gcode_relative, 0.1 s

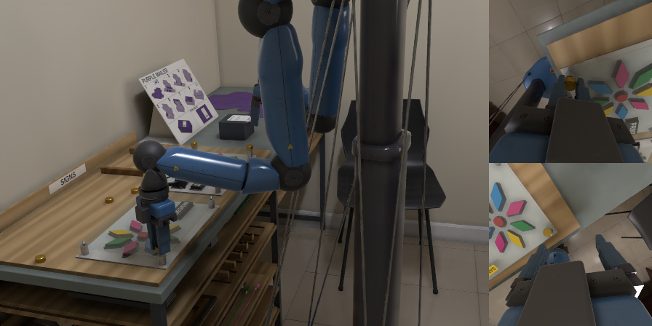R 398 -437 972, 21 -15 -97, -27 -96 9, 94. L 313 356 885, 0 0 -100, 92 -38 0, 24. Base. Camera -429 1335 1533, 43 -83 -35, -90 -44 -5

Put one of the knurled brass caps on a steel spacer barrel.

T2 G91 G1 X0.0 Y0.0 Z0.0 A0.0 B0.0 C0.0 S15.8
